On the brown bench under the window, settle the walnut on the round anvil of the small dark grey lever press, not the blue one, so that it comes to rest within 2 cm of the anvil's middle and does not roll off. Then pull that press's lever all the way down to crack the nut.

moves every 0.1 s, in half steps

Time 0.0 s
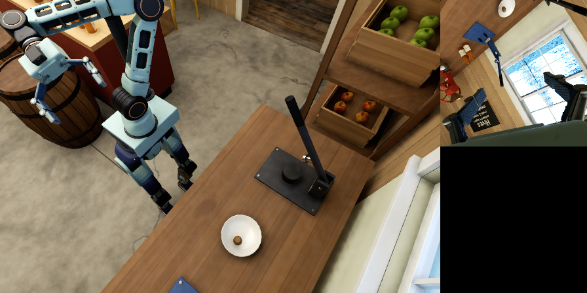C559 R405620353564530429577473558138e437609446

hold
R504504498499498503500
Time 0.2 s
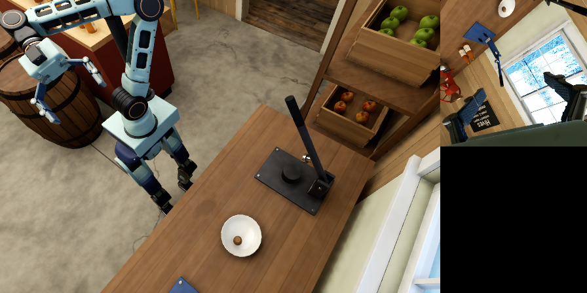C559 R405620353564530429577474558138e437609446

R511512496497494506500
R511512496496494505500e503498496
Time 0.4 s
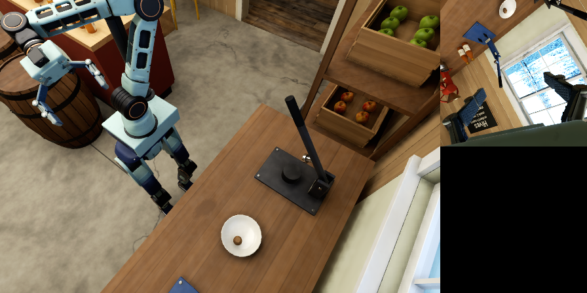C559 R406622352564530430576476560138e437609447

Re510496481
Re516494471
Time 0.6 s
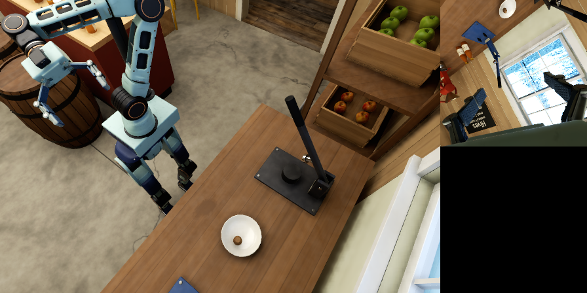C559 R407622352565530430576477561138e438608445

R501500497501500502460e516494471
R512512493495492507460e514494472
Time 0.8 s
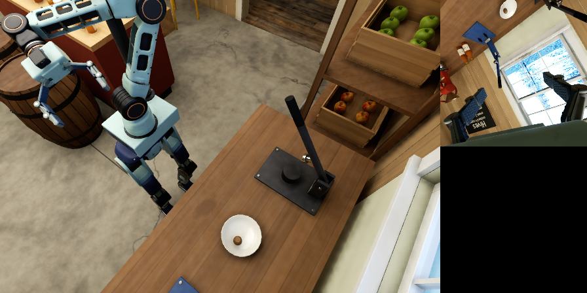C559 R407622352565531431576478561132e440608442

R528530489490484515460e506498485
R539540483486478521460e496500502
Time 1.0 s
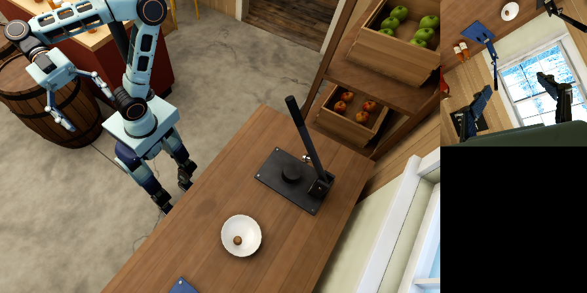C559 R411626350568532434572486568106e441607440

R541544484486476524460
R541544484485476522461
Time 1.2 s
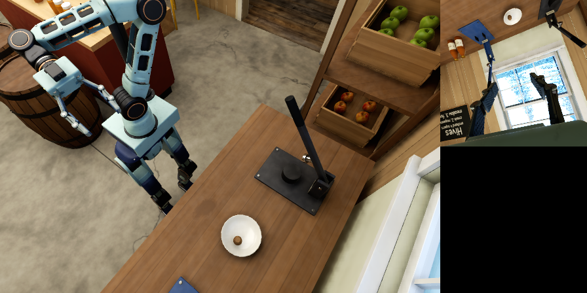C559 R416631348571535439566497575077e440607441

R541544482483476523500
R541544482484476525500
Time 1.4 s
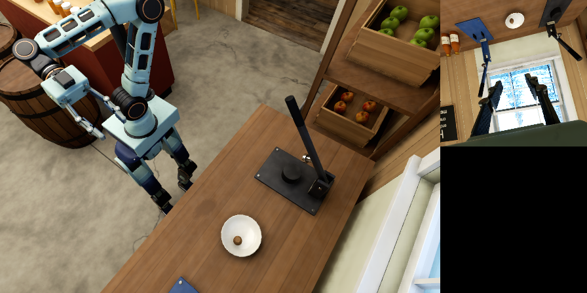C559 R421636346574537443558508581060e438607442

R543546483486476524500
R543544483485478522500e492496502
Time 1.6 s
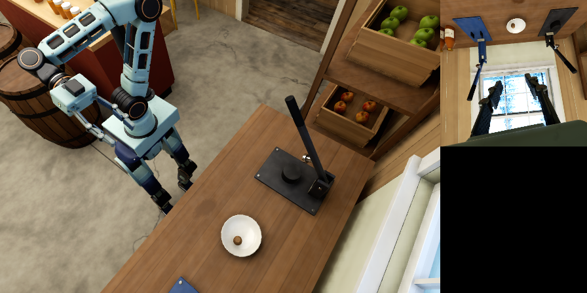C559 R424640345575540447551515584060e436607442

R541544484485478522500e493496499
R541544484484478525500e488496500
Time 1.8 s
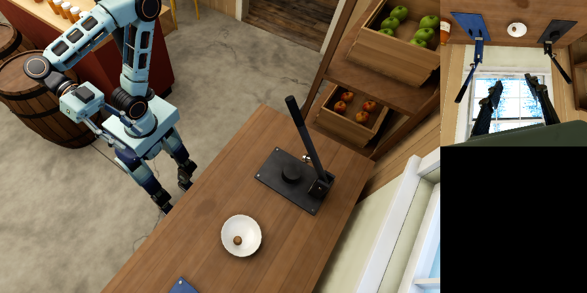C559 R430646343576544452540526588060e435606442

R541546482484476525500e486496499
R541546484486476524500e485494497
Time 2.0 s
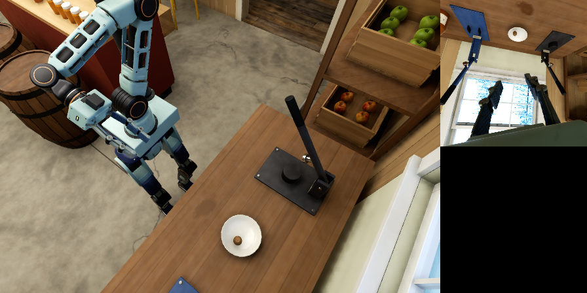C559 R435652341576549457528535589060e433605442

R541544482485478522500e486494496
R541544482483478523500e487492493
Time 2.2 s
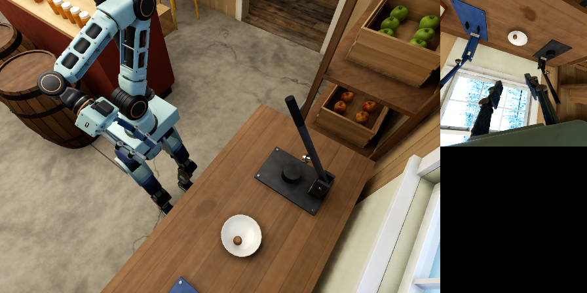C559 R440656339575553461517542589060e432604441

R541544484484476525500
R541544482484476525500
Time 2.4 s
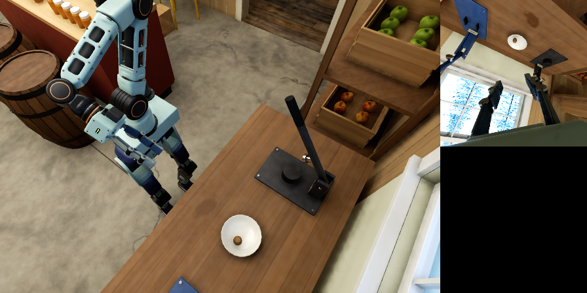C559 R444661337574558465503549587060e430603440

R541544482485478522500e499494485
R541544482485478522500e512496480
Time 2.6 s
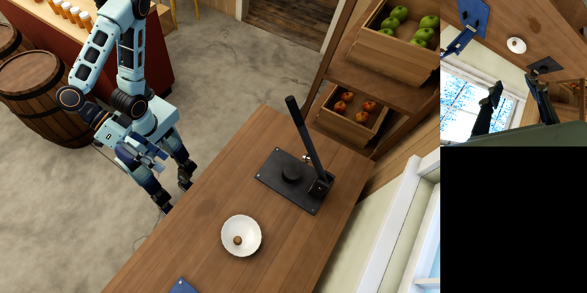C559 R449666335572562468491554584060e429602438

R541544482483478523500e506496481
R541544482483476523500e497494481
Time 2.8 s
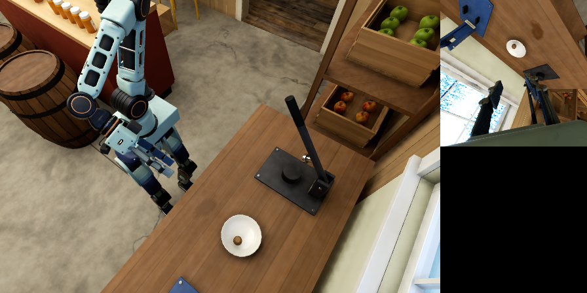C559 R454671333569566470478558579060e430602436

R539544483484476525500e498494480
R540544481483478523500e496492480
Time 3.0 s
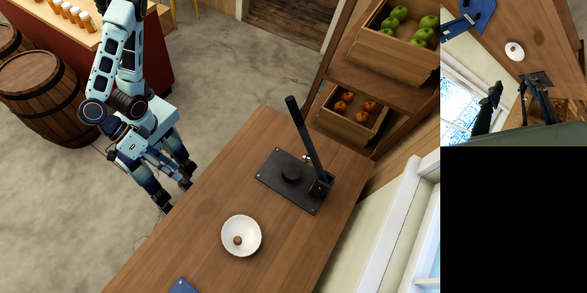C559 R458677331565571473465559573060e429601433

R540544481484478520500e488490474
R539544483484476520500
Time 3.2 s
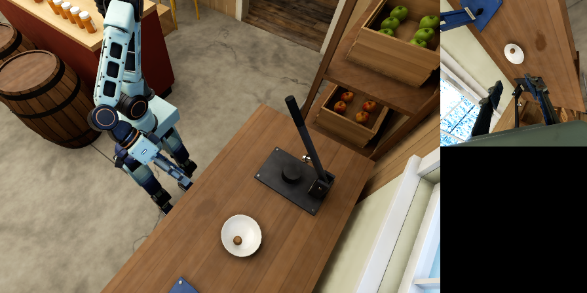C559 R463682329562574474455561565060e428599430

R540544481482474521500
R540544481482474521500
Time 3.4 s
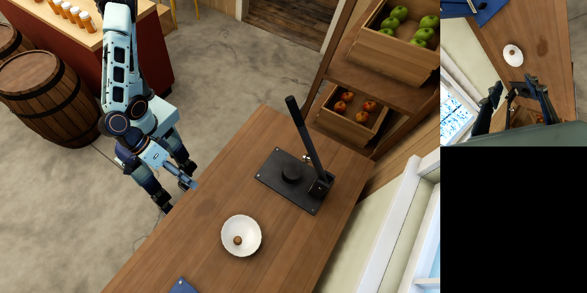C559 R468687327558578476443560556060e425598426

R540544481484476520500
R539544483484476520500
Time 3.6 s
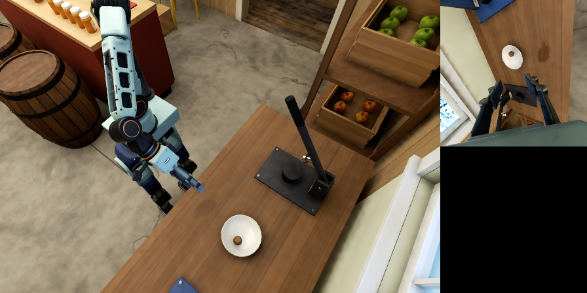C559 R472692325554581476433559546060e422596421

R539542483482476521500
R536540483484478520500
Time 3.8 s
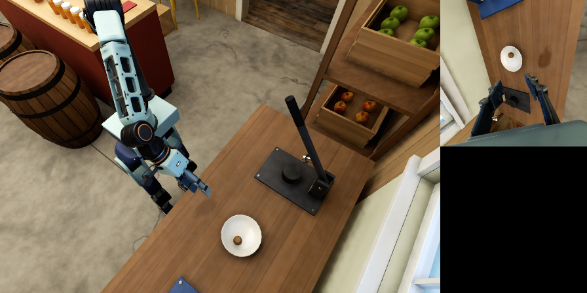C559 R477696323550583476425555535060e418595415

R530536484486480517500
R525530484487482514500
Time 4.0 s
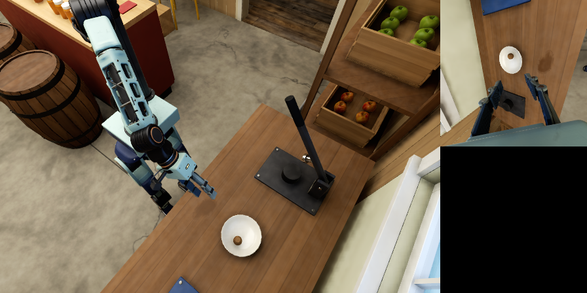C559 R480700322547585476419552527060e413594406

R528528485487482514500e439504410
R533530484485480515500e459512408
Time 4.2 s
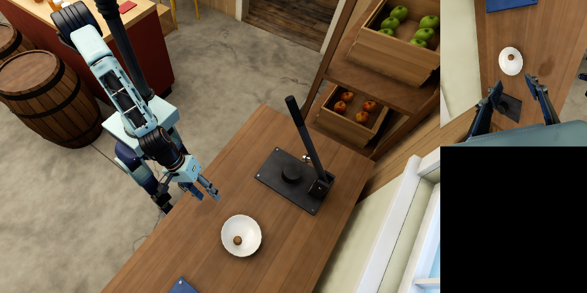C559 R483703320544586475415549518060e405595396

R536534483486480517500e492516422
R537538480485478518500
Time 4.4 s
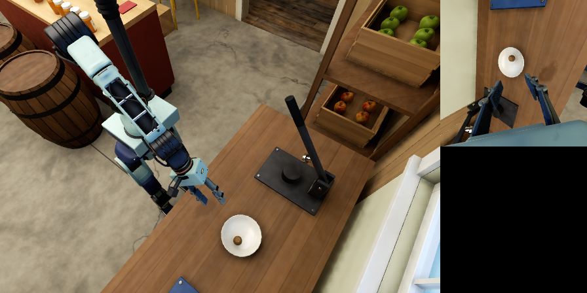C559 R487707318540588474410544508060e404596387

R537542480483476519500
R534544479482476521500
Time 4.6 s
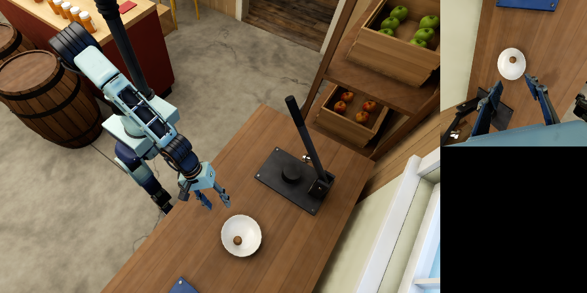C559 R492713316536589472407537497060e408599380

R532544480482474521500
R531544478482474521500
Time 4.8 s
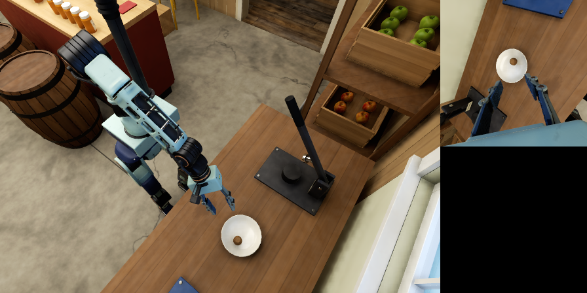C559 R496718314532590470405529485060e413601375

R525546475481476519500
R521548475481474519500
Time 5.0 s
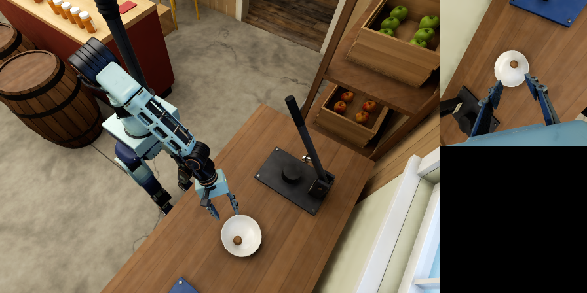C559 R499723311528590467406520474060e419603371

R518548474482474521500
R515548473484476520500
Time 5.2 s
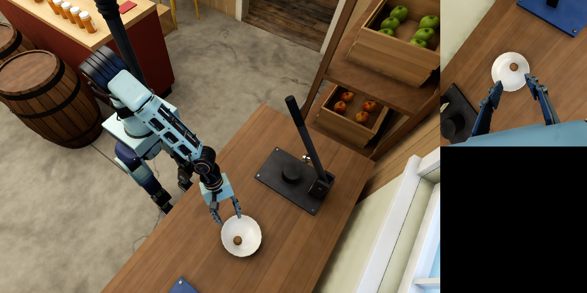C559 R501729309525590464408511464060e425606368

R511544478485480518500
R505530484489486513500
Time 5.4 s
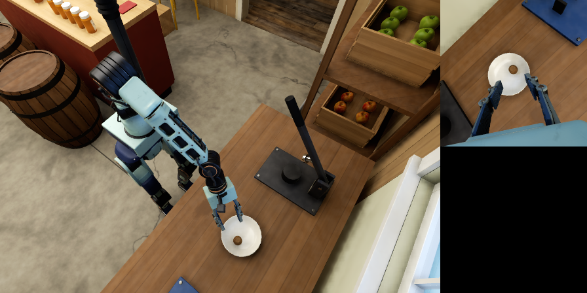C559 R502734307522590461410503456060e431609366

R501518490493490508500
hold
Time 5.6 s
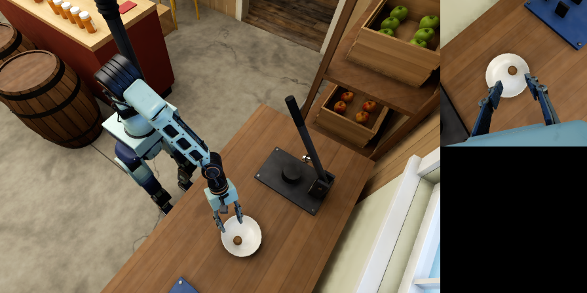C559 R502736306521589460411500454060e433611365

hold
R500498500
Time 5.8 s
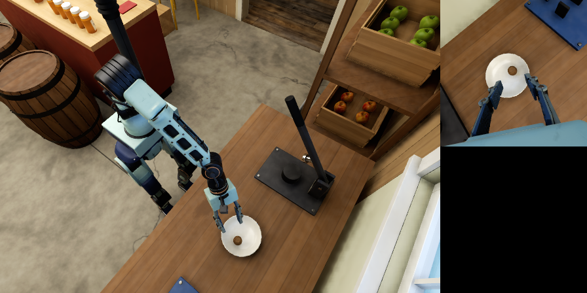C559 R502735306521589460411500454060e433611365

hold
R501504497
